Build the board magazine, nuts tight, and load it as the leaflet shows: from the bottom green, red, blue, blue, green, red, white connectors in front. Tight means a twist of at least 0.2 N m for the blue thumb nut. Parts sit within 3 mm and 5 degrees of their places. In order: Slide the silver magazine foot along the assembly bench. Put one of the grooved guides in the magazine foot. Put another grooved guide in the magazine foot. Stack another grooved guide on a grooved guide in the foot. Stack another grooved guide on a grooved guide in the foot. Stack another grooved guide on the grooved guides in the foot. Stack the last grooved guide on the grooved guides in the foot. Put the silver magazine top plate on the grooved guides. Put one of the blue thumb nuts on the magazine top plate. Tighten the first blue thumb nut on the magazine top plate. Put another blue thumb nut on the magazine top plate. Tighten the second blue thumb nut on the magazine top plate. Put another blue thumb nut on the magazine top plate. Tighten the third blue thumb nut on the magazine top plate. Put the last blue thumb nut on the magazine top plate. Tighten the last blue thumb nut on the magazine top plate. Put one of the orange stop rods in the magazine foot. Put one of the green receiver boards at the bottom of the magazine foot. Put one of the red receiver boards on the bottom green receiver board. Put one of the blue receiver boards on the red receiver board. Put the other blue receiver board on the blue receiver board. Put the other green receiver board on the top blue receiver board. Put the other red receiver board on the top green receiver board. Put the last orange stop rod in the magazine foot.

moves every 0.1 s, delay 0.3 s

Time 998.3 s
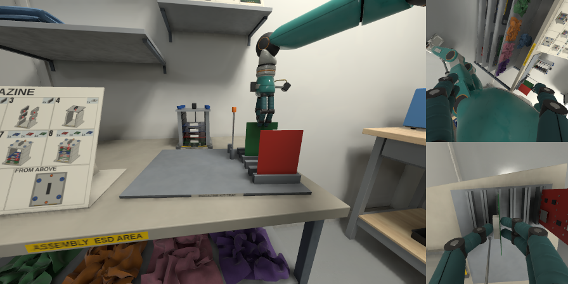C516 R543521376501600498504498400010t500486646i512513647m488513647e594451324 L442538157520558579474425561126t500575645i512426647m488426647e503507091 E454516

Rt500525485i500481490m500479489
Rt500533479i500474486m500472485
R500498500m500473485
R500487500
R500474501
R500464501
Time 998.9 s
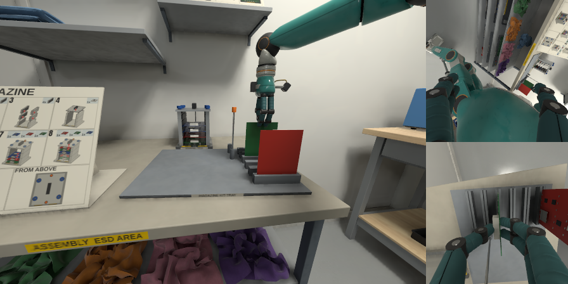C516 R543521375501600497504497400005t500488644i512511646m488511647e594451324 L442538157520558579474425561126t500575645i512426647m488426647e503507091 E454516

R500458501
R498456508504500500500
R495457517508499500500
R493459524511499500500
R491462528515500500500e488489501
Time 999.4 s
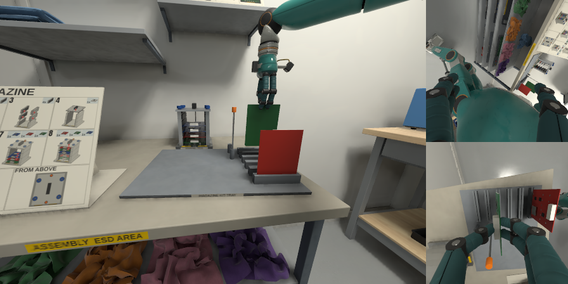C516 R543501378501600500504500400005t500489644i512511646m488511646e594448323 L442538157520558579474425561126t500575645i512426647m488426647e503507091 E454516

R489467527517500500500
R488472521518500500500
R484481513518500501500
R478490504518500501500
R473500495519500500500
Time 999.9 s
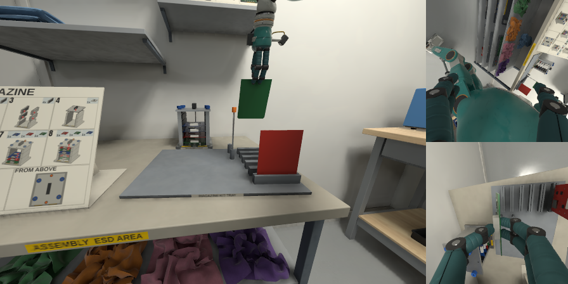C516 R537482392500596528505528404005t500489644i512511646m488511646e589444324 L442538157520558579474425561126t500575645i512426647m488426647e503507091 E454516

R470506488518500501500
R469512485518499501500
R469515484518499501500
R470519485518500501500
R472522486517500501500
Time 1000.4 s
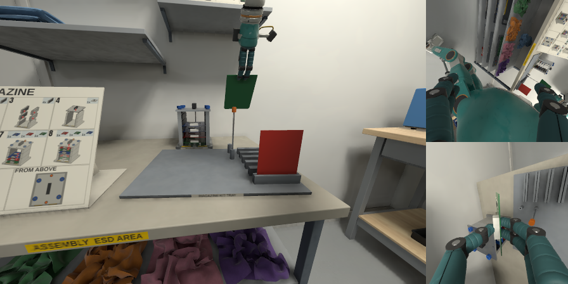C516 R522482389498581559505559419005t500489644i512511646m488511646e591444323 L442538157520558579474425561126t500575645i512426647m488426647e503507091 E454516

R473526487517499501500
R474527489518499501500e476502511
R474529489518500501500
R474529489518500502500
R474532489518500501500
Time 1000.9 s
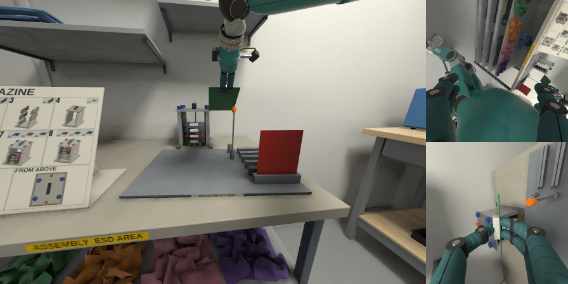C516 R507494382496556582504583444005t500489644i512511646m488511646e583446327 L442538157520558579474425561126t500575645i512426647m488426647e503507091 E454516

R472533489518499501500
R470535488518500501500
R469536488518500501500
R469535491517499501500
R473531497514500501500e452534498
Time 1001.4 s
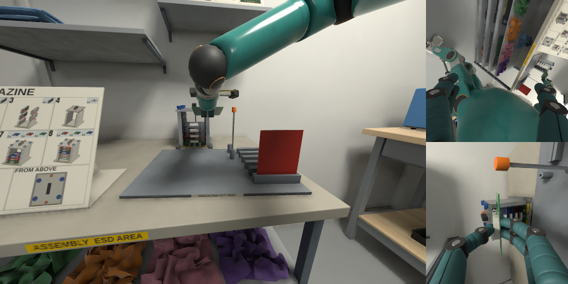C516 R492511376494525597502597475005t500489644i512511646m488511646e557457335 L442538157520558579474425562126t500575645i512426647m488426647e503507091 E454516

R482521507510500501500
R491509515507499500500t500530482m500473485
R498502512
R500501504501500500500
R500500501
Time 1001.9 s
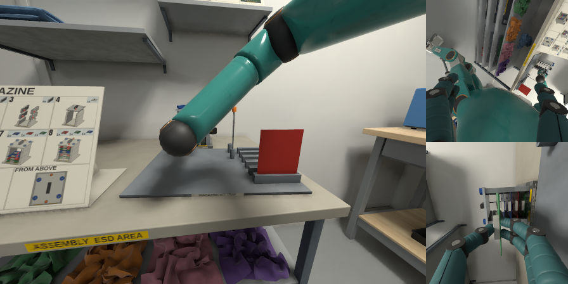C516 R480524377493501600501600499005t500489644i512511646m488511646e537472335 L442538158520558579475425561126t500575645i512426647m488426647e503507091 E454516

hold
hold
R500500502499500500500
R500500504498500500500
R500499505498499500500
R499499505
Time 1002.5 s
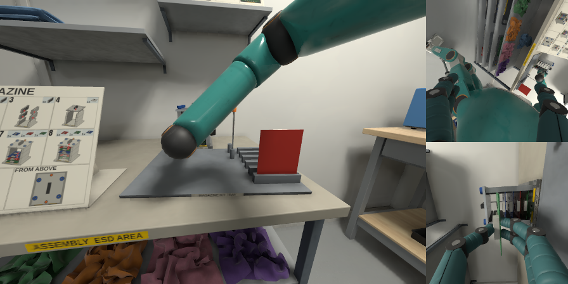C516 R480525378493501600500600499005t500489644i512511646m488511646e537472335 L442538157520558579474425561126t500575645i512426647m488426647e503507091 E454516

R499500505
R499500505499500500500
R500500505
R500499506
R500500506
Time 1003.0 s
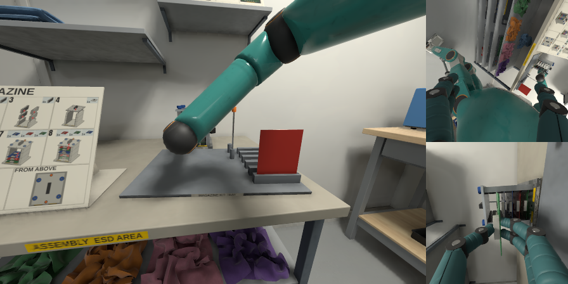C516 R479525381492504600500600496005t500489644i512511646m488511646e538471335 L442538157520558579474425561126t500575645i512426647m488426647e503507091 E454516

R500500505
R500500505
R500500505
R500500503
hold
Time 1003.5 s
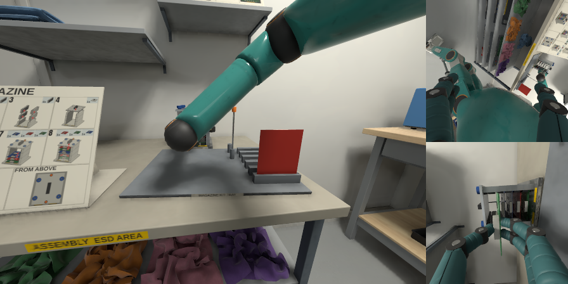C516 R479525383492505600500600495005t500489644i512511646m488511646e539471335 L442538157520558579474425561126t500575645i512426647m488426647e503507091 E454516

hold
R499500508
R499500518
R499499525
R498499530
